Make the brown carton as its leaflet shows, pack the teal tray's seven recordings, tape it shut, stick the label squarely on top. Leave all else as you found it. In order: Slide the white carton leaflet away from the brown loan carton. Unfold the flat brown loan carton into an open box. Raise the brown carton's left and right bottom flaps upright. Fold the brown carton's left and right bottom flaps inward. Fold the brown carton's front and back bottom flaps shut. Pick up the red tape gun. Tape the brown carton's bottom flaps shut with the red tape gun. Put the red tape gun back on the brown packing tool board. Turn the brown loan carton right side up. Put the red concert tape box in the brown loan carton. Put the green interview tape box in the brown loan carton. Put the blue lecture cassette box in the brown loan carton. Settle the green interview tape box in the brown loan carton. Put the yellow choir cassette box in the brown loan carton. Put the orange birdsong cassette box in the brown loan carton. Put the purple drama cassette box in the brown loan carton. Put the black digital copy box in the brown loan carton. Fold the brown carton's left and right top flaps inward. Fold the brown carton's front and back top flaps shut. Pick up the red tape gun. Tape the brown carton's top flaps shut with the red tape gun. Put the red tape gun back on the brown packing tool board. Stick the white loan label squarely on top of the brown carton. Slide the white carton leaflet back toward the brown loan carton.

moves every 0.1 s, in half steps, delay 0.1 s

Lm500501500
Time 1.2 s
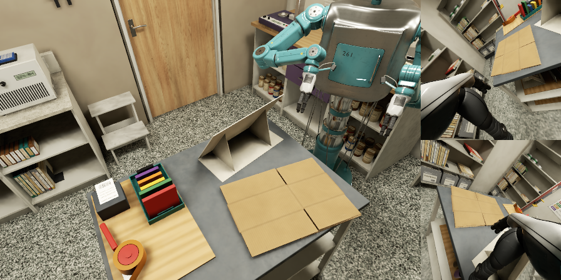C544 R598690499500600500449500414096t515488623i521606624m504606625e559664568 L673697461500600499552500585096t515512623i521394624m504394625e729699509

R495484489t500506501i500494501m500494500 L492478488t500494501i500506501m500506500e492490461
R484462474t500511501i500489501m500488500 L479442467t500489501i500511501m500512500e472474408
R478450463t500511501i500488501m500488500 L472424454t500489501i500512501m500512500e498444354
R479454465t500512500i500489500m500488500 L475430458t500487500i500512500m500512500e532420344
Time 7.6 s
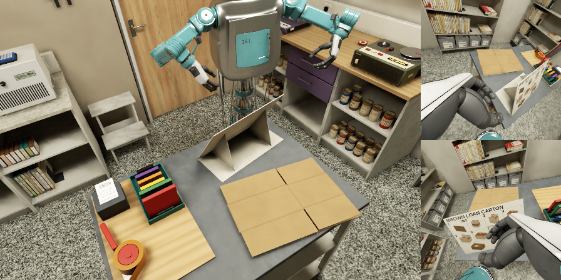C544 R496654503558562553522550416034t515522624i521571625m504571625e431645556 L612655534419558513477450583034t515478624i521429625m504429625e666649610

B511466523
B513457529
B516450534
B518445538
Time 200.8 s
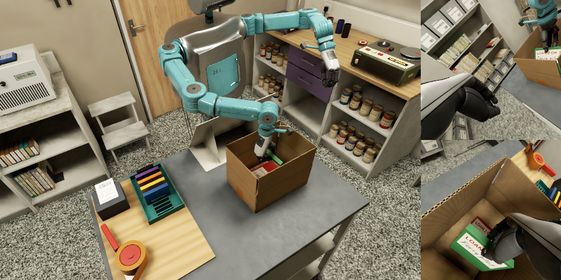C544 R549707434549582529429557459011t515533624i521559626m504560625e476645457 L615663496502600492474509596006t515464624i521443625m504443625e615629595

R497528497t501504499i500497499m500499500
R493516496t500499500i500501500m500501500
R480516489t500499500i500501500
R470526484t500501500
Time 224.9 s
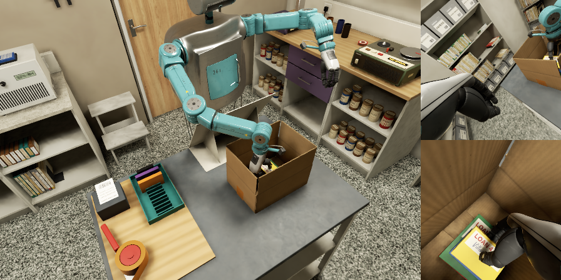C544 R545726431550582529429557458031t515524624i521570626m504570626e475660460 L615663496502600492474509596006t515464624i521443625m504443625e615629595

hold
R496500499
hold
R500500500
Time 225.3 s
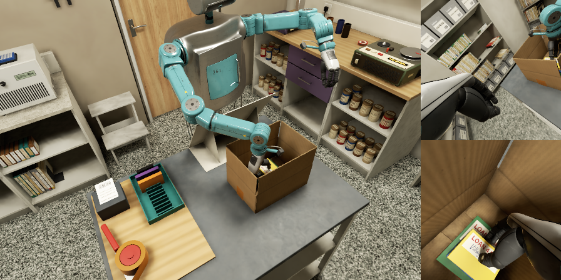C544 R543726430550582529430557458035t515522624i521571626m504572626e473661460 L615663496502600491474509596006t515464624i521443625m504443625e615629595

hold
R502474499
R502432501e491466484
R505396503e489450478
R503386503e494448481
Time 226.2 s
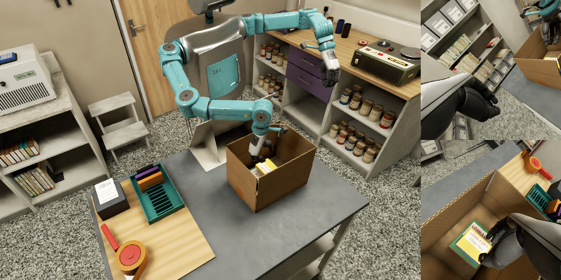C544 R543696430550582528429557458035t515522624i521571626m504572626e470647455 L616663496502600491474509596006t515464624i521443625m504443625e615629595

R438420469496488501500t500503500i500496500
R421446459492480502500t500503499i500497499
R406468451490474503500t500508499i500495499m500497500
R401480450489472503500t500501500i500499500m501500500e415486488
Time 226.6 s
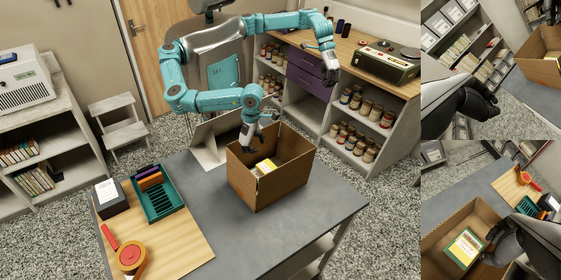C544 R531680424547583529432555451027t515526624i521567625m504569625e460640451 L616663496502600491474509596006t515464624i521443625m504443625e615629595

R399486451487470504500t500504500i500497500m500499500e410488494
R400490453487468504500t500496501i500503501e410492500
R397496458485464505500e409494504
R395504465483460505500
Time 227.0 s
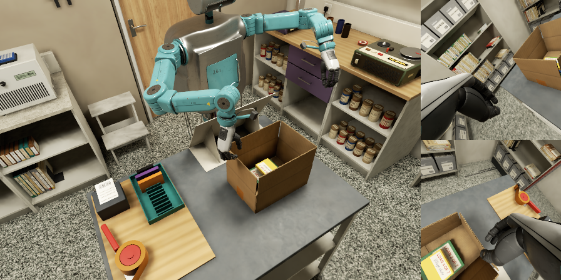C544 R510676414538587531443548433022t515530624i521564625m504568625e442638450 L615663496502600491474509596006t515464624i521443625m504443625e615629595

R393514472483458505500
R394524480481456506500
R395530486479452506500
R397534490479452506500
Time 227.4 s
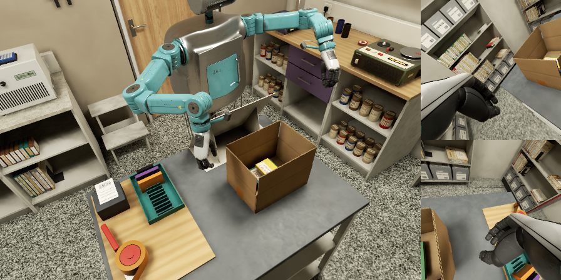C544 R487679408526592528465536414026t515526624i521567626m504568625e422638453 L615663496502600491474509596006t515464624i521443625m504443625e615629595

R394534488479452506500
R394534488481452506500
R395534490481450506500
R395534490478450504500
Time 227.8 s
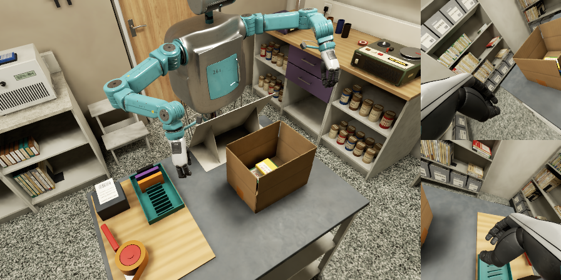C544 R465686405512597521496521402026t515526624i521567626m504568625e401637464 L615663496502600491474509596006t515464624i521443625m504443625e615629595

R394536495478452504500
R397540504480456504500
R404546523485462505500e451476561
R418550546489472503500e456476563
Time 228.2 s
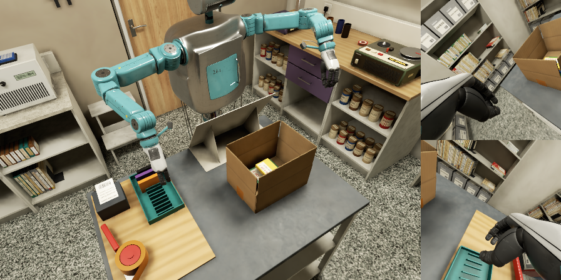C544 R443694404504600509529508405026t515526624i521567626m504568625e387632477 L615663496502600491474509596006t515464624i521443625m504443625e615629595

R432554565490480501500e461474564
R438558577494486502500e467472562
R443558580496488501500
R445558581496490501500
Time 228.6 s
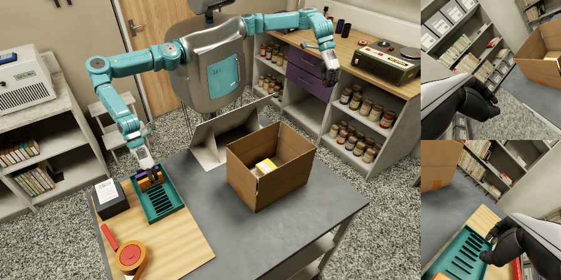C544 R427705416501600502544501410026t515526624i521567626m504568625e379626491 L615663496502600491474509596006t515464624i521443625m504443625e615629595

R456546563496492501500
R479522534
hold
hold
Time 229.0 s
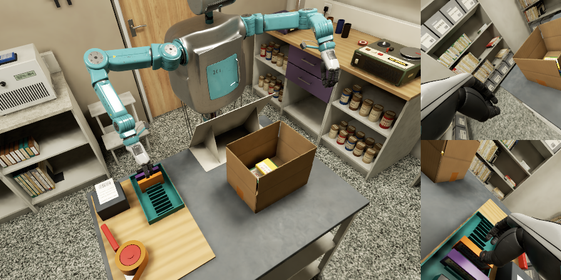C544 R419714429500600499549499413026t515526624i521567626m504568625e376623498 L615663497502600491474509596006t515464624i521443625m504443625e615629595

hold
R500536500
R500568500
R500570500
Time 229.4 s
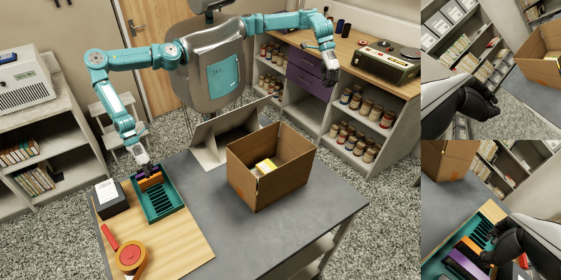C544 R419716429500600500549500413026t515526624i521567626m504568625e376624497 L615663497502600491474509596006t515464624i521443625m504443625e615629595

R499552498
R500528500
hold
hold
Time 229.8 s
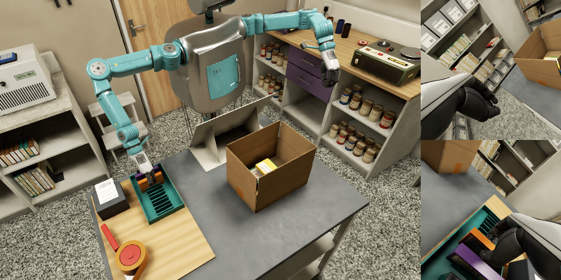C544 R419727428500600500549499413025t515528624i521567626m504568625e377631493 L615663496502600492474509596006t515464624i521443625m504443625e615629595

Rt500502500i500496499m500498500
Rt500504500i500494499m500496500
Rt500504500i500495500m500496500
Rt500503500i500496500m500496500
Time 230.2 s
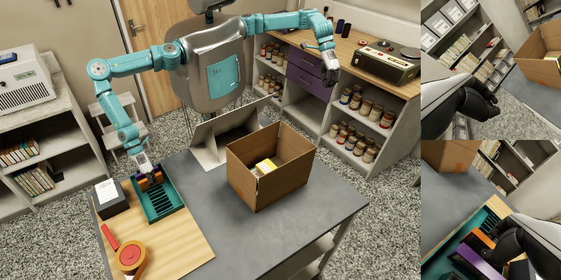C544 R419728429500600500549500413017t515532624i521563625m504565625e377631493 L615663496502600492474509596006t515464624i521443625m504443625e615629595

Rt500498500i500501500m500496500
Rm500496500
Rt500499500i500499500m500501500
Rt501506498i500495499m500500499
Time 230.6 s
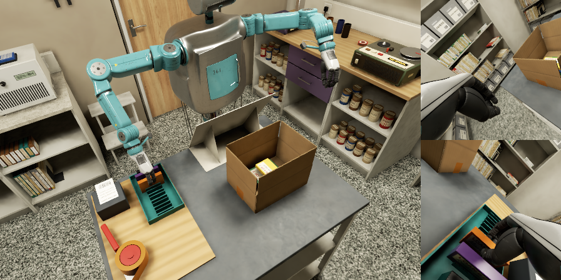C544 R419728429500600500549500413016t515531624i521563625m504561625e377631493 L615663496502600492474509596006t515464624i521443625m504443625e615629595

Rt501512497i499492498m500498499
Rt501515496i499490497m500495499
R500500500m501495498
hold
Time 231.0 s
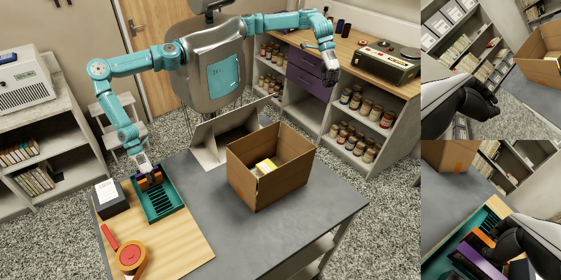C544 R419728429500600500549500413013t515534624i521561625m504562625e377631494 L615663496502600492474509596006t515464624i521443625m504443625e615629595

hold
hold
R501456498e497472511
R506412492502502501500e496448520
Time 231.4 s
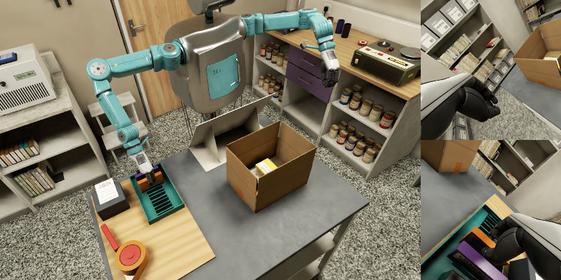C544 R419727429500600500549500413012t515534624i521561625m505561625e377631494 L615663496502600492474509596006t515464624i521443625m504443625e615629595

R518394476507508502500e500452513
R530400460513512502500e505480494
R537404451516514504500
R541404448516516504500
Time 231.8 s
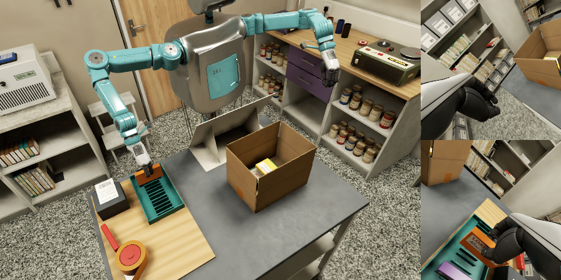C544 R423706423498600506544506410012t515534624i521561625m505561625e377623496 L616663497502600491474509596006t515464624i521443625m504443625e615629595

R541406448516518504500
R546410451516520506500
R560420457517522507500
R577432464517526507500
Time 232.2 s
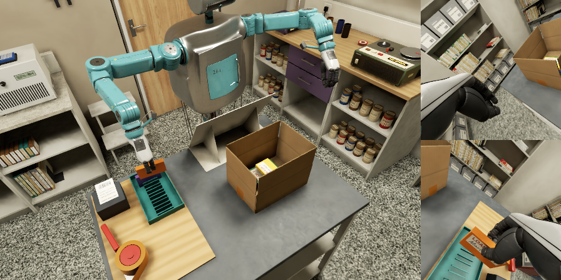C544 R432687413497598518531518407012t515534624i521561625m505561625e381626487 L615663496502600492474509596006t515464624i521443625m504443625e615629595

R593448476517528507500
R602464486517528509500
R608476492517528509500
R611480496517528509500
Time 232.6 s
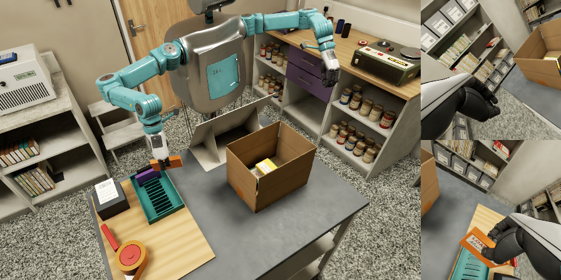C544 R451677409497595531511531406012t515534624i521561625m505561625e395635469 L615663496502600492474509596006t515464624i521443625m504443625e615629595

R610482498517528509500
R610482498517528509500e621506445
R610482498516528510500e625496456
R610482498516528510500e631480464
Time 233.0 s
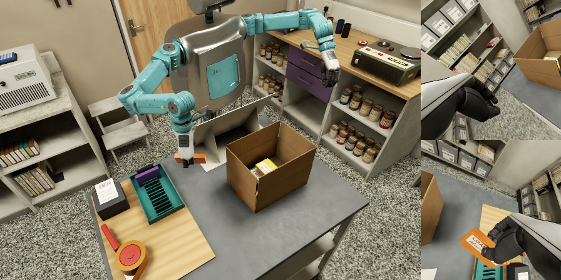C544 R474673409499590544490543410012t515534624i521561625m505562625e419640454 L615663496502600492474509596006t515464624i521443625m504443625e615629595

R611484502517528509500e629460478
R610484504514528506500e620450491
R607486509509532503500e613456501
R604492521506536500500
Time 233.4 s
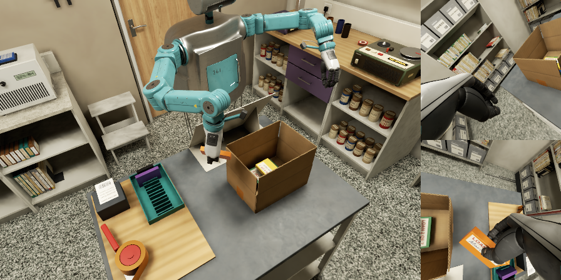C544 R495670409503585553472551419012t515534624i521561625m505562625e445633449 L615663496502600492474509596006t515464624i521443625m504443625e615629595

R602498534503540495500
R597504546497542490500e544498508
R592508554493544490500e525502505
R591508558492544488500e523510506
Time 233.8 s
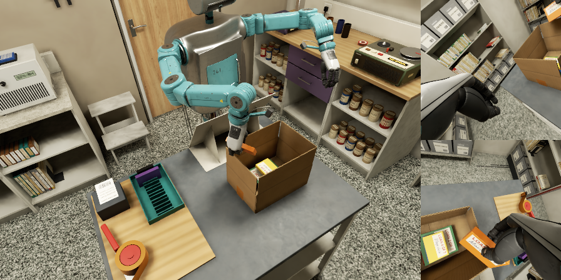C544 R519670417523584550450554432012t515534624i521561625m505562625e462630451 L616663496502600492474509596006t515464624i521443625m504443625e615629595

R591512560492544488500e531518507
R593514560492544488500e535512510
R588526555495544489500
R577544548497538490500
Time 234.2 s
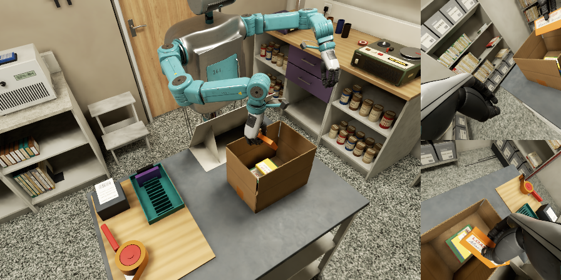C544 R539672428543583535436555447012t515534624i521561625m505562625e468632453 L615663496502600492474509596006t515464624i521443625m504443625e615629595

R553572530500526494500
R524598511504512499500
R506610500504504501500
R501610498502500501500
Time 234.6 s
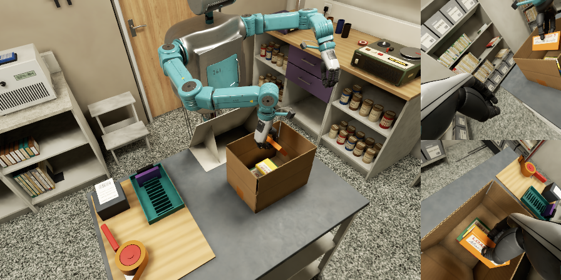C544 R549689433550582528430557458012t515534624i521561625m505562625e475640455 L615663496502600492474509596006t515464624i521443625m504443625e615629595

R502604499
R500594500
R498574499
R498552499t502510497i500493498m499497499
